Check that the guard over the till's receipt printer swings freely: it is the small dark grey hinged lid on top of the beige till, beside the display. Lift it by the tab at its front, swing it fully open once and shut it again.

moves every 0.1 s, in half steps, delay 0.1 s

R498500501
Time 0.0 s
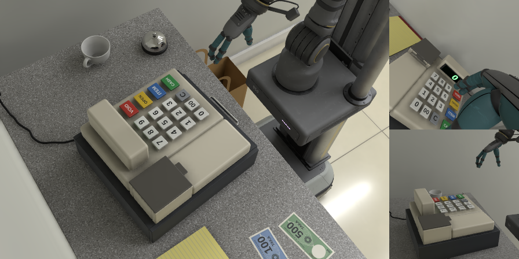C559 R535724437500600500417500445080t513490603i518589604m503590605e610709499

R492504494t500506501i500494501m500494500
R484510485498498501500t500511501i500489501m500488500
R471522468497496503500t500511501i500488501m500488500
R462532452494494506500t500512500i500489500m500488500
R452544437491492512500t500505500i500498500m500499500
R448552425486488515500t501519499i500489500m500494500
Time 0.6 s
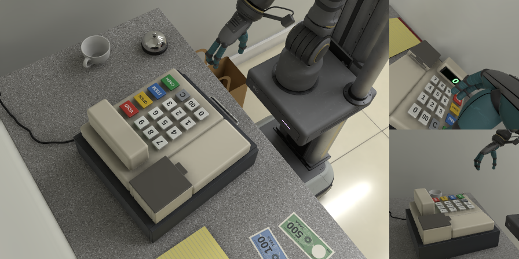C559 R531728431498600498418497443058t513504605i518574606m503575605e607708497

R446558415483486519500t500503500i500497500m500496500
R451560411480486522500t500511499i500493499m500494499
R456562407477486525500t500495500i500502500m500498500
R462564407475486526500i500502500
R468564405474484528500t500494500
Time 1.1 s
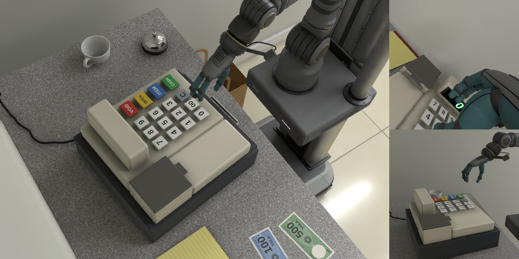C559 R520740412484598484426478437044t513512604i518569606m503570605e601707491

R472566404474484528500
R476562409475484530500
R481556418476486528500
R488544436478490523500
R492532454485492516500
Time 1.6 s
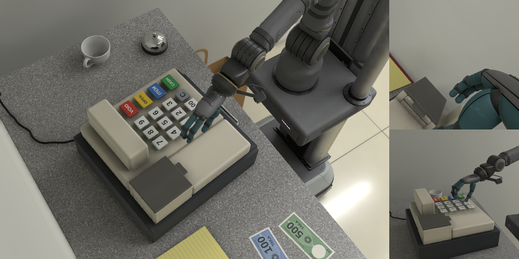C559 R515753393468588465440453436049t513508604i518570606m503570605e594706483

R496518472491496510500
hold
hold
R500500500498500501500
hold
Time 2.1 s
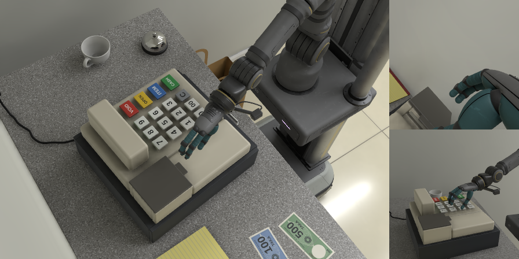C559 R514756387464584460444446437049t513508604i518570606m503570605e592707481

hold
R497502499
R492520494495500504500
R485538488493500509500
R477554483488502513500
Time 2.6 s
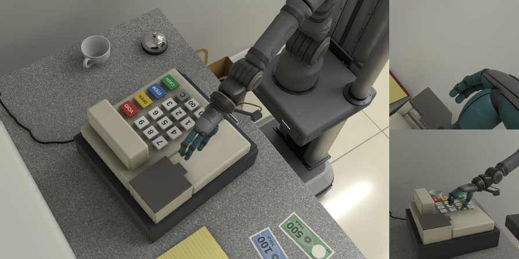C559 R513758387462582457445443438049t513508604i518570606m503570605e591707480

R474556480484502514500
R470548477481502518500
R468536477481502518500
R468522477484502514500
R472510480489500510500
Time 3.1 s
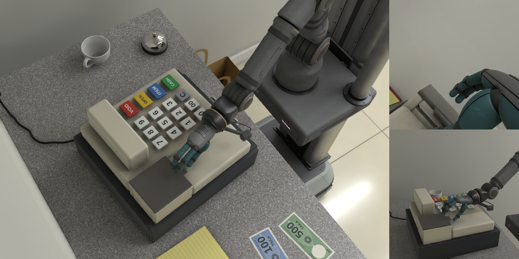C559 R507767381453572449452430447049t513508604i518570606m503570605e583710470

R478502485494500506500
R483498489495500504500
R489492493493500505500
R492484496492500507500
R496480499492500507500
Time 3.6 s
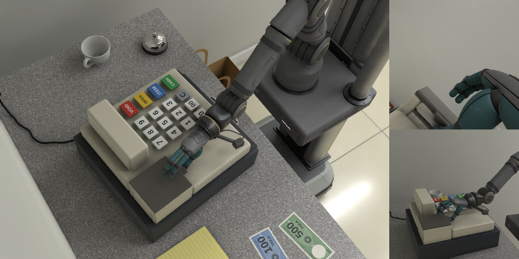C559 R504767378450567445455426451051t513507604i518570606m503570605e580711467

R496478501492500507500
R496474499492500507500t500504500
R496470499494500506500
R495462498496500506500t499510501
R493460498497500503500t499511501
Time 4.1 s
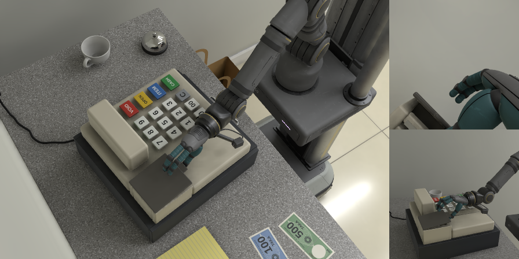C559 R503761378447561442459421455053t513505604i518570606m503570605e581711468

R492454496t499508500
R492442496
R485430488500502500500
R474424480
R459428468501502497500t500499500
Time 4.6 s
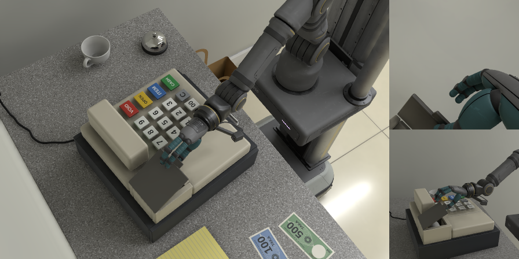C559 R501749376446561442459420455045t512512604i518570606m503570605e582710470

R448436461t500497500
R439452454503502497500t500496500
R435470449
R434492447503502497500
R438508450
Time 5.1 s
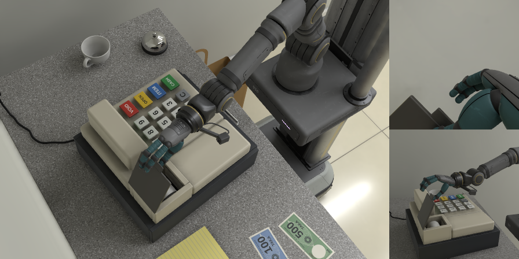C559 R489740366447563444457422454049t512508604i518570606m503570605e575714463

R445520458501502497500
R454528466
R463528473500502500500
R474526480
R483516487
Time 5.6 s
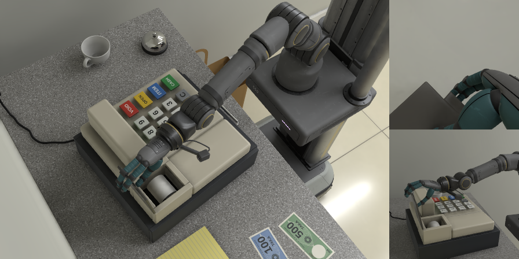C559 R479745358447564445455423454049t512508604i518570606m503570605e567722454

R492508494500500500500
hold
Rt501501500
hold
R496504499500500500500t501504500i500498500m500497500
R500504506503500497500t500509500i500492500m500495500
R505502513505500496500t500511500i500493500m500495500
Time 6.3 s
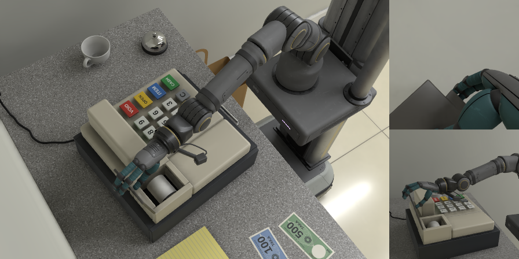C559 R479745358447565445455424454049t512507604i518569606m504569605e567723454

R513498519505500496500t500506500m500495500
R521492522505500496500t500504500i500496500m500495500
R528490526504500494500i500499500m500499500
R534490530504500494500t501514498i500490498m500496499
R540492535505498496500t502529491i499480494m500490497
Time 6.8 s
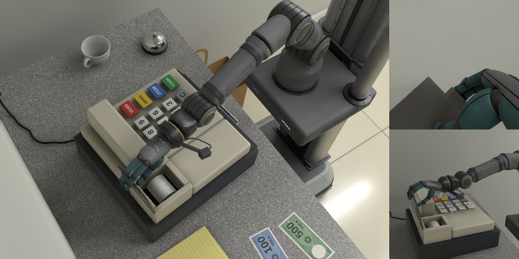C559 R483745362449568448452427451034t513516604i518562606m504563605e571718458

R543496538505498496500t503533487i499477492m500488496
R546504539505498496500t499490502i500508502m500502501
R546510539503498497500t499482504i501512503
R553520542503498497500t498478505i501514503
R558528543t499491502i501505501
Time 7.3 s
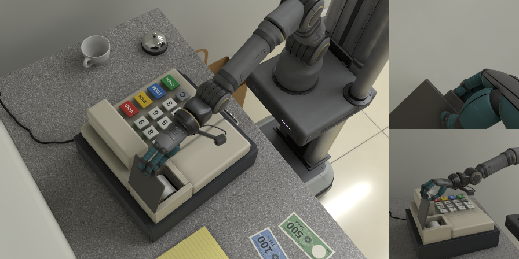C559 R492745370452571449451430448026t513521604i518560605m504559605e578712466

R555542540504498494500t500499500i500499500
R547552536507498491500t500503499
R537562531511498490500
R528566526511498490500
R521564518511498490500t500501500
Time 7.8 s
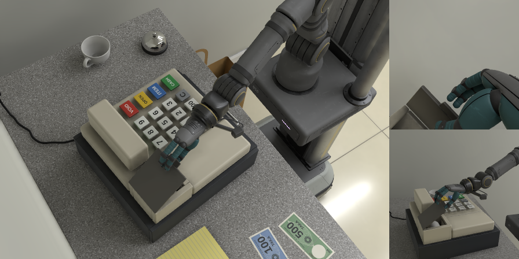C559 R503755378456576452449435444031t512517604i518561606m504560605e584709471

R515560514512500487500
R518548519514500486500
R521536529516500486500
R523528530517500483500
R520524525517500483500
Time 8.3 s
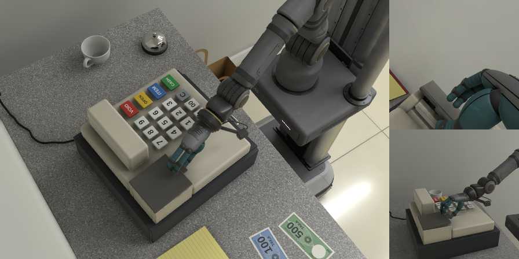C559 R507767383463584460444445438030t512518604i518561606m504560605e585709473

R514526514516500486500
R507528508511500490500
R504526505508500493500
Rm500493499
Ri500495499m500491499
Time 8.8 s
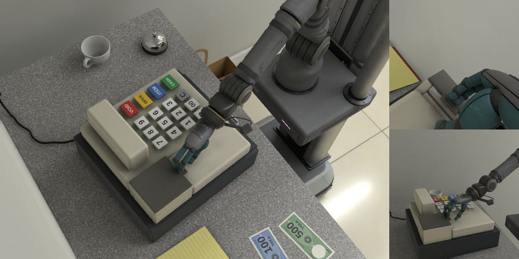C559 R510770385469589466440454434035t512518604i518565606m503567606e586708473

Ri500493498m500489498
Rm500488498
R500516500t500495500i500498499m500492498
R503500503t500489500i500505500m501498499
R509480507503498497500t500486500i500511500m501504499
R519444517500498500500i500512500m501504499
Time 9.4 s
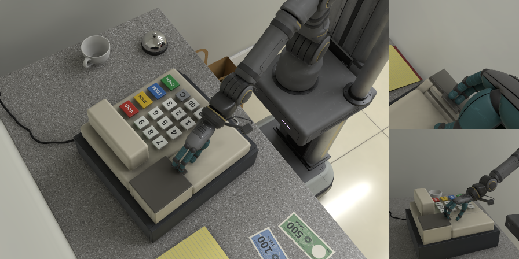C559 R511770386470589467440455434046t512509604i518569605m504568605e586708474

R529410528496496501500t500493500i500507500m500507500
R543398538496496501500i500502500
R551408541496496501500
R545432537m500502500e557498552
R534456530499498503500
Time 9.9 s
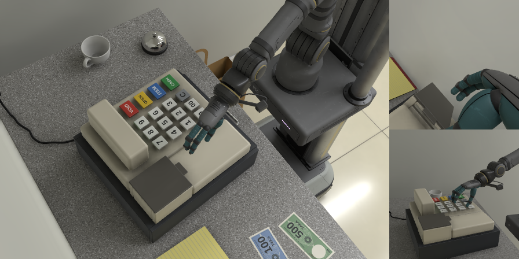C559 R520752393469588464442453433060t512502604i518576605m504575605e597706487

R519476519
R509490507500498500500
hold
hold
hold
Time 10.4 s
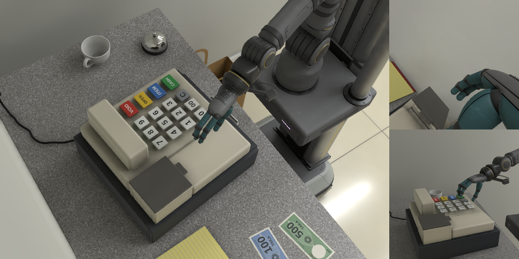C559 R522749395469588464443452433061t512502604i518576605m504576605e600706489

hold
hold
hold
R496500501
hold
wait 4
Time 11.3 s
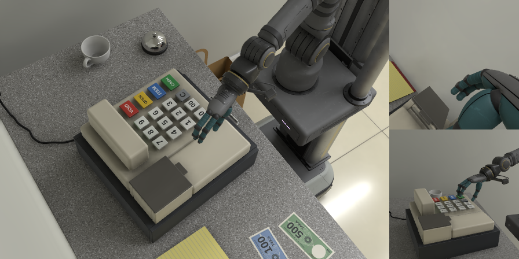C559 R522749395469588464443452433061t512502604i518576605m504576605e600706489

hold
hold
hold
hold
hold
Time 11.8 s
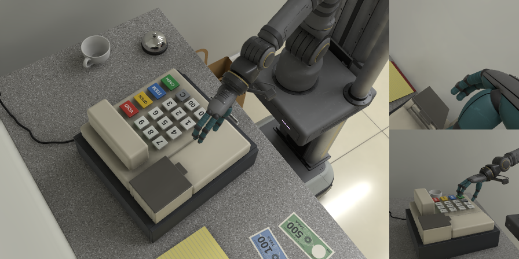C559 R522749395469588464443452433061t512502604i518576605m504576605e600706489

done
